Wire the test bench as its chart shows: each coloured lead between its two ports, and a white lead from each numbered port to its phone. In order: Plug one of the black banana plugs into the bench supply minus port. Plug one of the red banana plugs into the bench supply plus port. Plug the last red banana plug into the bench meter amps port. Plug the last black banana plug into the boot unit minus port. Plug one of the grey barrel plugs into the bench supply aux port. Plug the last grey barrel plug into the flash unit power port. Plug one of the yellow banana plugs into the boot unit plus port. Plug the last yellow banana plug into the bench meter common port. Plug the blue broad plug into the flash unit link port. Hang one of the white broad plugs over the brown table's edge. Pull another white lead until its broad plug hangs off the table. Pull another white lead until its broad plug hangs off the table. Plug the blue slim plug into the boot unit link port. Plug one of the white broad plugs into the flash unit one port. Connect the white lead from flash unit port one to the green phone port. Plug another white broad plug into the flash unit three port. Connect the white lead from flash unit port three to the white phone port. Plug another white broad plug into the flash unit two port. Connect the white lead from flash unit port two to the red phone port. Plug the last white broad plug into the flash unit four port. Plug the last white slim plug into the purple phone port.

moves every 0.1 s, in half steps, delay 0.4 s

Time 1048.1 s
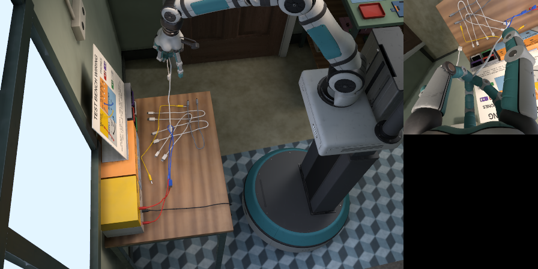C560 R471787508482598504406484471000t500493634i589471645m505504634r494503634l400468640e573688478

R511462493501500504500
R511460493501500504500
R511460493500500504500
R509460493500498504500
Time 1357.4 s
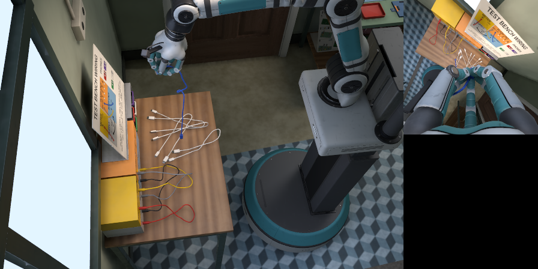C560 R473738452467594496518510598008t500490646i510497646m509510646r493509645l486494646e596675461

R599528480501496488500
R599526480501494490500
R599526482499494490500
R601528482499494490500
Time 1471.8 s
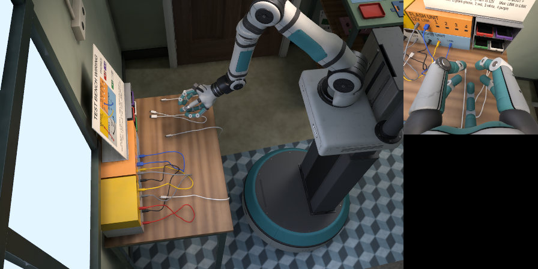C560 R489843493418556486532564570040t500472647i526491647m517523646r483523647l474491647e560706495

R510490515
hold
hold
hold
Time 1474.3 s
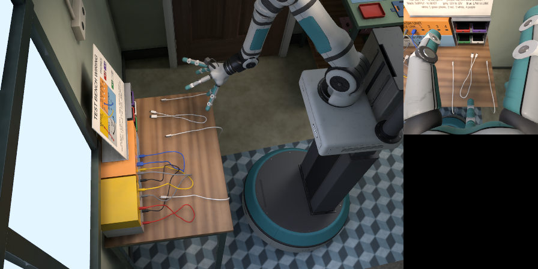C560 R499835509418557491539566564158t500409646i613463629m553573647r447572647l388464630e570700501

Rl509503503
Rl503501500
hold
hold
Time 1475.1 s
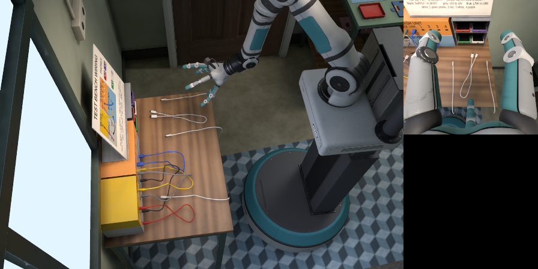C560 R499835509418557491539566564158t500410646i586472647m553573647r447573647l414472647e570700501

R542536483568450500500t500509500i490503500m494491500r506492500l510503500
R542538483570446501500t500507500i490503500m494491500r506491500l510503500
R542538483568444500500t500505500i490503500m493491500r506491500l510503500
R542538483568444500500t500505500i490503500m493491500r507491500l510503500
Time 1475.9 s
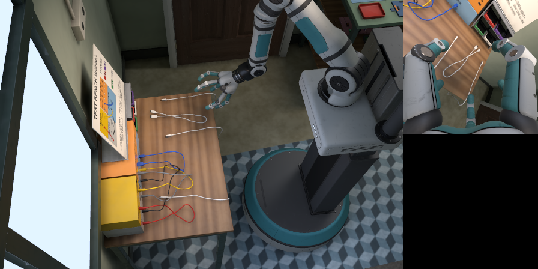C560 R511846504422562490492506600126t500427647i567478647m541556647r459557647l433478647e567706505

R542538483564440502500t500509500i489503500m493490500r507490500l511503500
R544538483564438500500t500509500i489503500m493490500r507490500l511503500
R542538483564438500500t500509500i490503500m497496500r503495500l511503500
R542538483564436502500t500510500i495502500m497496500r503496500l506502500
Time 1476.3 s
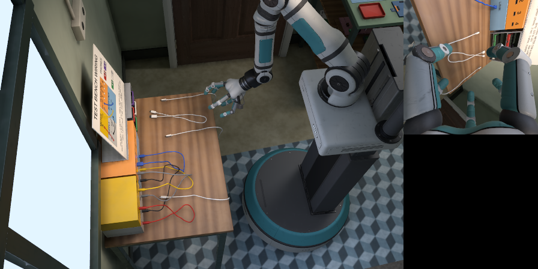C560 R520855500426566490452458577104t500435647i555482647m533546647r467546647l444482647e564712508

R543540481564434502500t500510500i496502500r502497500l504502500
R542546483563434500500i499501500m499499500r501499500
R536556484560436501500t500503499i493502498m496494498r505494498l507502498
R528564487554440503500t500501500i499500500m499499500r501499500l501500500
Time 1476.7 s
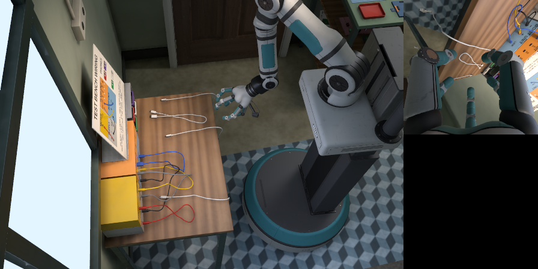C560 R530865497430570490429431513078t500447647i542486647m526536647r474536647l458486647e562722513

R517570492544452501500t500504500
R508572497534462500500t500505499i496501499m498497499r502496499l504501499
R500570500526472501500t500501500i501500500m501501500r499501500l499500500
R498570504522478503500t500501500
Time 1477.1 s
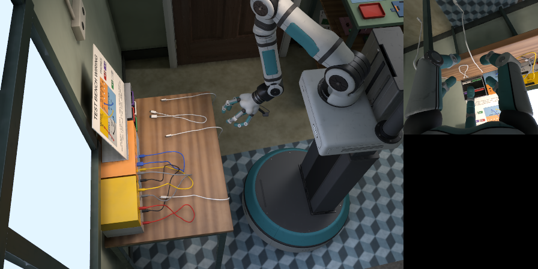C560 R538877493433574489440439448067t500456646i538488646m523532646r477532646l463488646e559734517

R496572503520478504500
R494570503520480504500l498499500
R494570503520480502500
R496570503520480502500
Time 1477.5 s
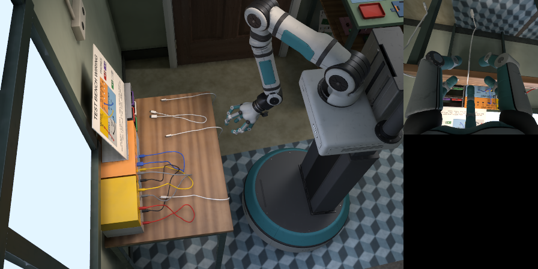C560 R539891493435575490457453423062t500459646i536488646m522531646r478530646l464488646e557747518

R496570503522480505500
R496566501519482506500
R496552501516486504500
R498532502512492503500
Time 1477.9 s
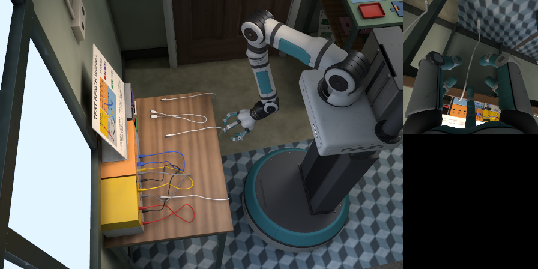C560 R538907494434575490472464411065t500459646i538488646m524533646r476533646l462488646e556763518

R500514500506496501500
hold
hold
hold
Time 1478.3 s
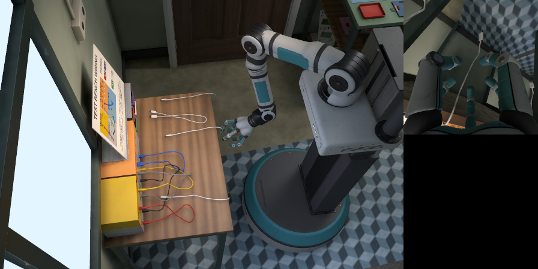C560 R536921494433573492486476404065t500459646i538488646m524533646r476533646l461487646e557777517

R502504500e500506500
R502518500e502520500
R502532500e502534500
R500544500e502546498
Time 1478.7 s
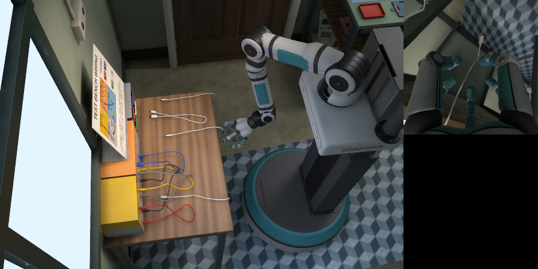C560 R536923494433573492488479403065t500459646i538488646m524533646r476533646l461487646e557779516

R502544498e502546498
R502534498e500536500
R500530500e500534502
R500536500e500538500
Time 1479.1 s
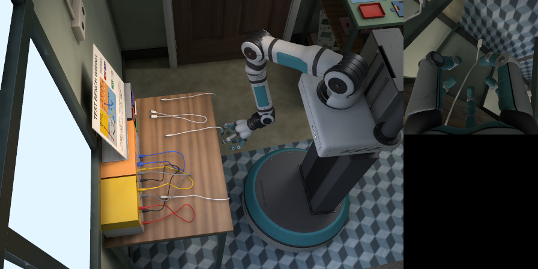C560 R536930494433573492488479403065t500459646i538488646m524533646r476533646l461487646e557786516

R502536500e500538500
R502536500e500540500
R500536500e500540500
R502532498e500536500
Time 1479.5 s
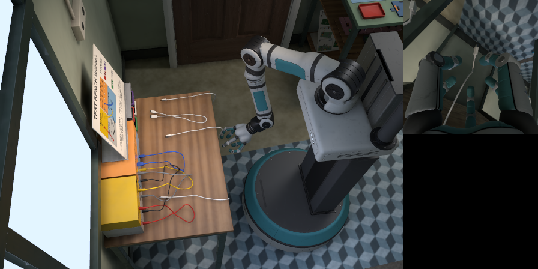C560 R536938494433573492488479403065t500459646i538488646m524533646r476533646l461487646e557794516

R502520500e498524502
hold
hold
R500498500
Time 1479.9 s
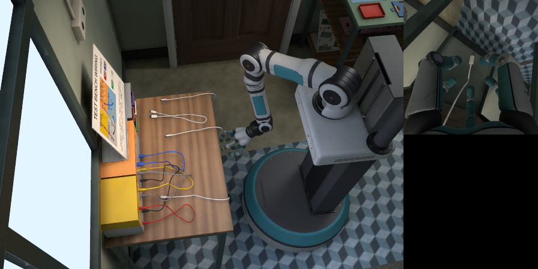C560 R536946494433573492488479403065t500459646i538488646m524533646r476533646l461487646e557801516

hold
hold
R507500489t500502500i497500500m499498500r501498500l502501500
R513500477502504498500t500506500i494502500m497495500r503495500l505502500
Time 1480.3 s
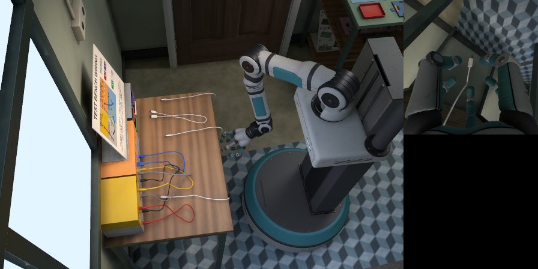C560 R536947494433573492488479403065t500459646i538488646m524533646r476533646l461487646e557803516

R507502477507512493500t500509500i491503500m495493500r505492500l509503500
R495504479512520487500t500511500i490503500m493491500r507491500l511503500
R486506482518526488500t500503500i498500500m498498500r502498500l503501500
R484508482522528489500t500507497i489503496m493492496r507492496l510503496
R484508482523532493500t500501500i499501500m499499500r501499500l501501500
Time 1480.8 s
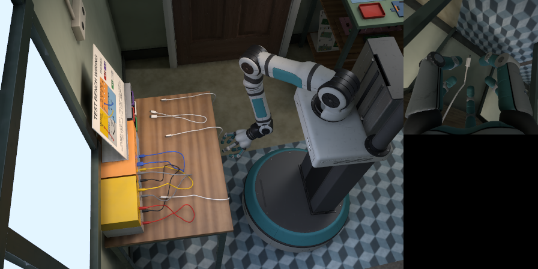C560 R537948492433574493487479403062t500461646i536488647m523531646r477531646l463488646e556804514

R484508482526534501500t500503501i497502501m498497501r502497501l503501501
R484508482527536507500t500501502i500500502l501500502
R482510482525542513500t500503499i494502498m497496498r503495498l505502498
R480510481522548521500t500514493i480506490m488484490r512484490l519506490
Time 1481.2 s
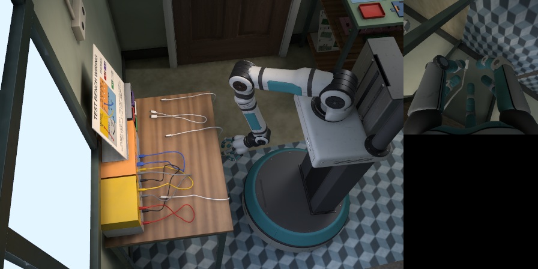C560 R535950488441579517466495406041t500471645i526491645m517523645r484523645l473491645e541803482

R482510482517552528500t500501500i500500501m500499500r500499500l501500500
R482510482510558535500i505498503r497504503l496499503
R482512482505564539500i510497505r494508505
R484510484499566538500
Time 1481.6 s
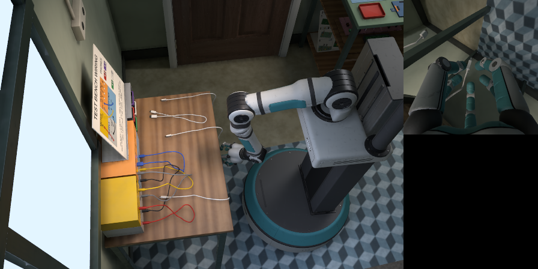C560 R531951486444571543444506417038t500473647i525492646m516522646r484521647l475492646e540808457

R486508486493564537500
R487506490493548527500
R493504495494530515500
R498500500497514508500
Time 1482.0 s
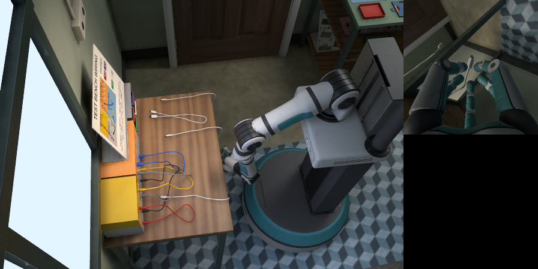C560 R527953483454554570415494448033t500475646i523492646m515519646r486520646l477493646e548818436

hold
hold
R500498500
hold
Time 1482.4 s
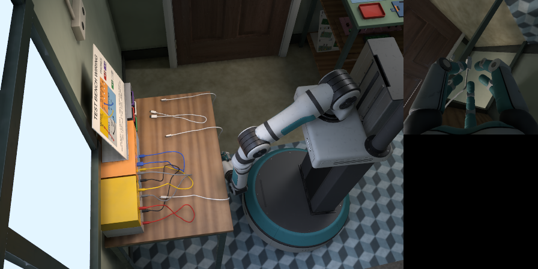C560 R525955480472549582405473484036t500474647i524492647m515520646r485521646l475492647e552822432

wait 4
R500498504
hold
hold
hold
R493498507499498496500
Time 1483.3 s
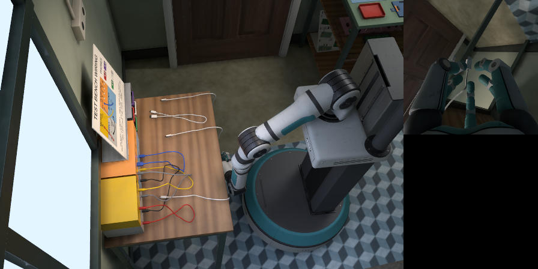C560 R525955480472549582405473484036t500474647i524492647m515520646r485521646l475492647e551822432

R486496514499496492500
R485500522499494492500
R488506529499494494500
R496510532
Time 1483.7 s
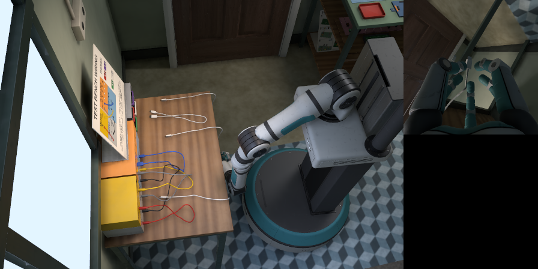C560 R524954481472550582405474483036t500474647i524492647m515520646r485521646l475492647e551822433

R502514531
R505514525
R505510521
R504504513
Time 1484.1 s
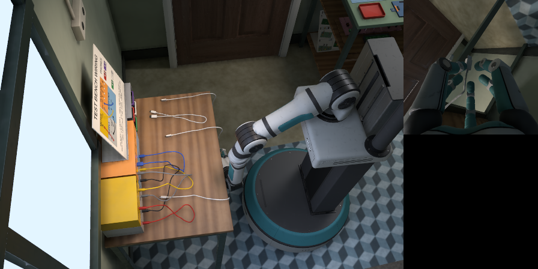C560 R522955486472551581404478480036t500474647i524492647m515520646r485521646l475492647e549822437

hold
hold
hold
hold
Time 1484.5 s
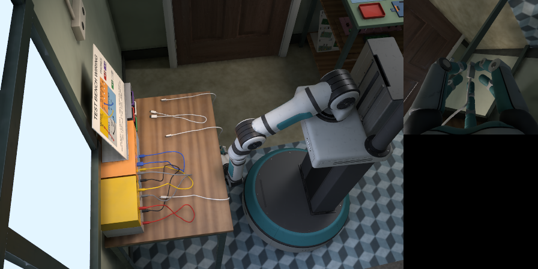C560 R522958491472551581404478480036t500474647i524492647m515520646r485521646l475492647e549824442

R500500500t500504500i496501500m498498500r502497500l504501500
R500502500t500505500i495501500m497497500r503496500l505501500
Rt500505500i495502500l505501500
Rt500505500i495502500m497497500r503496500l506502500
Rt500505500i495502500m497496500r503496500l505502500
Rt500505500i494502500r503496500l506502500
Rt500505500i494502499m497496500r503496500l506502499
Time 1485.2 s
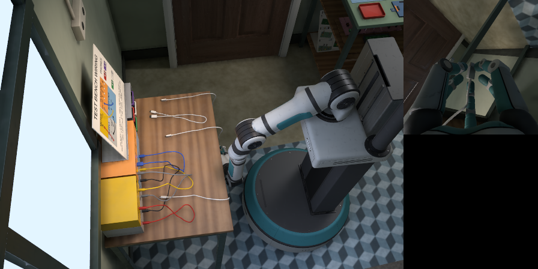C560 R522959491471551581404478480031t500477647i522493647m514519646r486519647l478493647e549825442

Rt500505500i494502499m497496500r503496500l506502499
Rt500505500i494502500m497496500r503496500l506502500
Rt500500499i499500500m500500499r504495500l503501500
Rt500504498i496501497m497495497r503496497l504501497
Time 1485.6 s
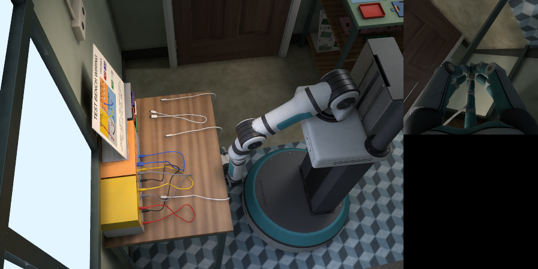C560 R522959491471551581404478480019t500484647i516495647m511515646r490514647l484495647e550825442

Rt500509495i489503493m493489493r507491493l511503493
Rt500514493i483505489m489484490r510488489l516505489
Rt500514492i482505488m489484489r509488490l516505489
hold
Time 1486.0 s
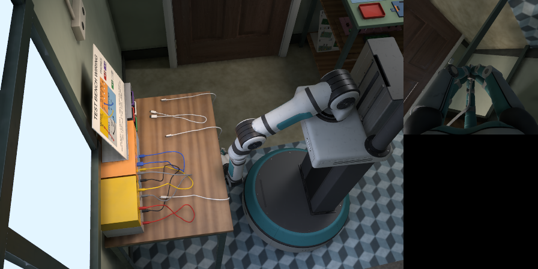C560 R522959491471551581404478480015t500486647i513496648m510514647r492511648l488496648e550825442

Rr508489492
Rm490484489
hold
hold
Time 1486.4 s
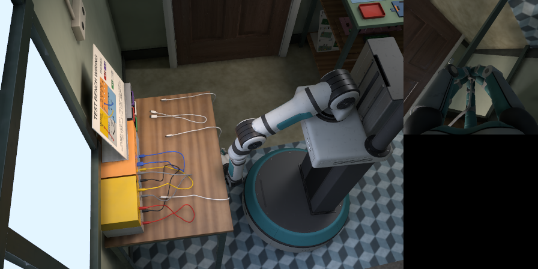C560 R522959491471551581404478480010t500488647i511497646m509513646r494509645l490497645e549825442

hold
R516492504
R532484506
R540482505
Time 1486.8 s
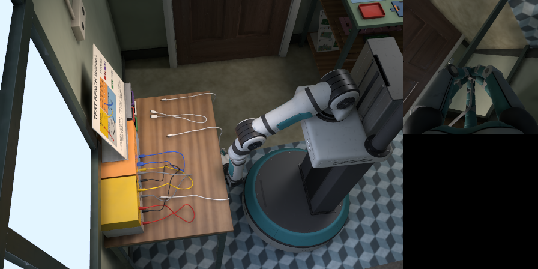C560 R522959491471551581404478480010t500488646i511497646m509513646r494509645l490497645e549825442

R536482504m490483489r507490493l514503491
R524488503
hold
hold
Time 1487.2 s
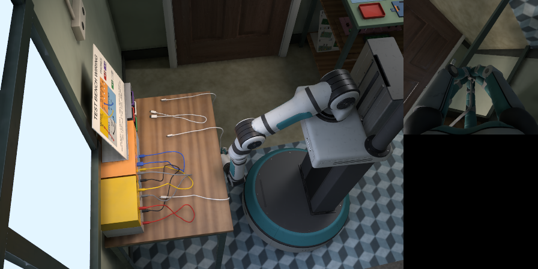C560 R526957491471552581404478480010t500488646i511497646m509513646r494509645l490497645e549823442

hold
hold
R500490502e500492502
R500476502t501513492m491483488e500476502
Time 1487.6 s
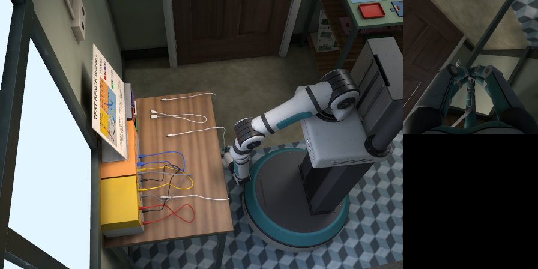C560 R531955492471551581404478480010t500488646i511497646m509513646r494509645l490497645e548821441

R500462500e500462500
R502452500e496452500
R502450500e496452500
R502454502e498454500
R500456502e500456500
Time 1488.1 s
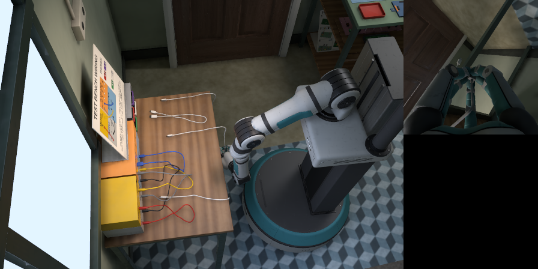C560 R530952492471551581404478480010t500488646i511497646m509513646r494509645l490497645e548818441

R500458502t501513492m492483489r507491494e500458500
R500458500e500460500
R502460500e500460500
R502466502e502466500
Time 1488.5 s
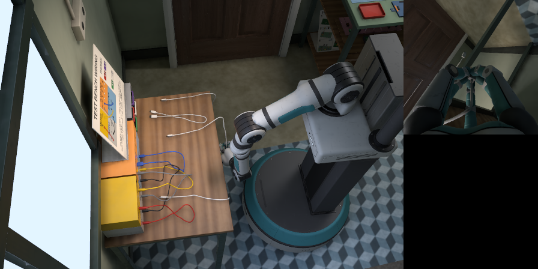C560 R531941492471552581404478480010t500488646i511497646m509513646r494509645l490497645e547806441

R502478502e506478503
hold
Rt501513492i482505488r506492494l514502491
hold
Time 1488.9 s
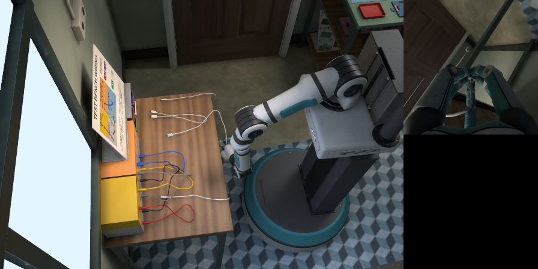C560 R531932492471552581404478480010t500488646i511497646m509512646r494509645l490497645e547797441

hold
hold
R502484502496502500500t501514492
R502468502492504499500
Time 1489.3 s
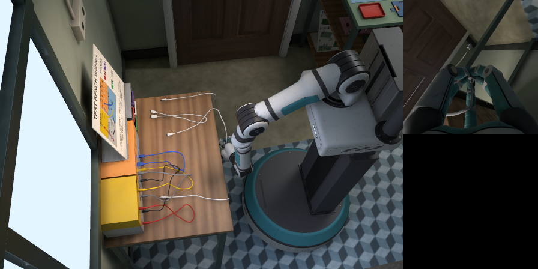C560 R531931492471552581404478480010t500488646i511497646m509512646r494509645l490497645e548797441

R504440502488508501500
R506414503481512504500
R506396503477516507500t501514491i481505487m491482488r505492495
R505390505475518509500t501514491
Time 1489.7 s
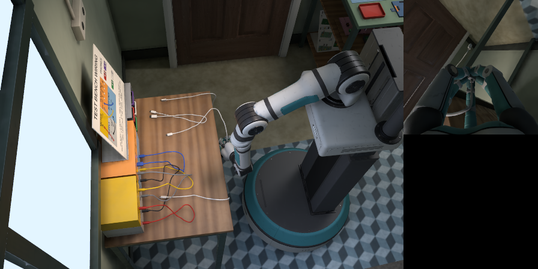C560 R531927492473554580404478482010t500487646i511497646m509512646r494509645l490497645e545792441

R507386505472520511500t501514491r505493495
R507384505472524513500t501514491
R506384503472526517500t501514491
R506390503467530520500t501514492l514502492
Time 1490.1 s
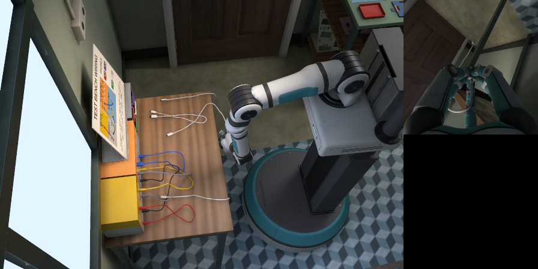C560 R532910492477564574404473494010t500487646i511497646m509512646r494509645l490497645e539772443

R504396502463536524500t501514492
R502400500461540525500t501514492
R500402498456544527500t501514492r505493496
R500400498454546527500t501514492
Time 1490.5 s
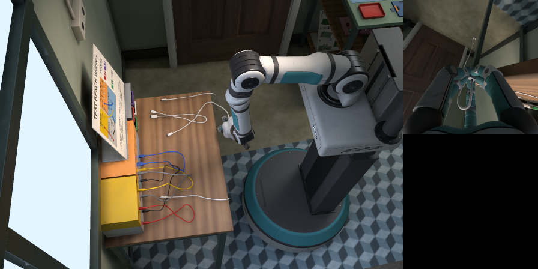C560 R533883491482579559410463522010t500487646i511497646m509512646r494509645l490497645e541732454

R500398498454548527500t501514492
R500398498455548525500t501514491
R499396496455548523500t502514491
R499396496457546521500t502514491
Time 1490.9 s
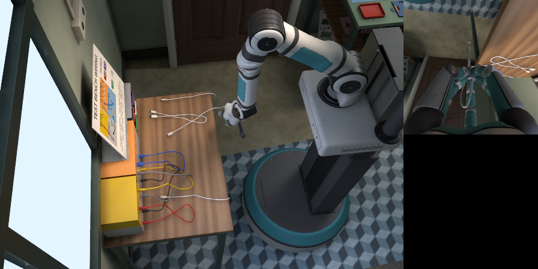C560 R533864490481590540428460556010t500487646i511497646m509512646r493509645l490497646e551710463

R499396496462544517500t502514491
R499396496464540514500t502514491
R499394494467536510500t502514491i481505486
R501396494469534504500t502514491
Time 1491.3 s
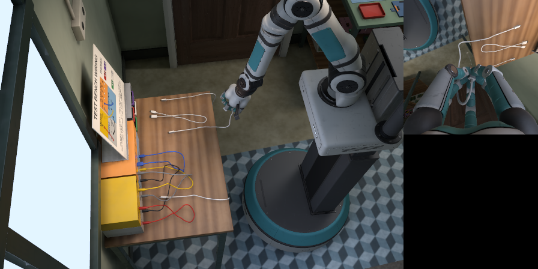C560 R533842488475595517460474588010t500487646i511497646m509512646r493509646l490496646e574687472

R499396494473532503500t502514492r504494496
R497394494478528499500t502514491i481505487m492482488
R497394494482526496500t502514492
R497394496487524492500t502514492
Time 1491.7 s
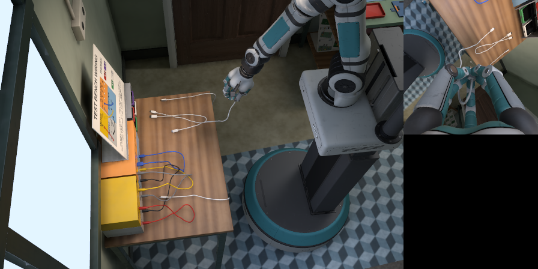C560 R533816486468595498493500600010t500487646i511497645m509512646r493509646l490497646e606672469

R495394493489524491500t502514491
R493394493493524489500t502514491
R493394491498524486500t502514491
R493394491502524484500t502514491
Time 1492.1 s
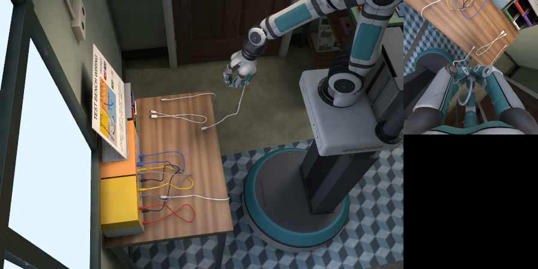C560 R533796484469595492512512599010t500487646i510497645m509512646r493509646l490496646e622670464

R491406491506526485500t502514491l514501491
R481466492506524497500t502514491
R471538492507518511500t502514491
R467590494506510517500t502514492i482505488
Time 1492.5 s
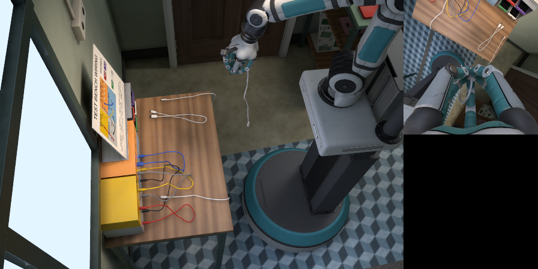C560 R533773482476597494531513594010t500487646i510497645m509512646r493509646l490496646e635671459

R466614496503504521500t502514492
R468624496503502521500t502514492
R470624496503500521500t502514491i481505487r504495496
R468624496503498521500t502514491
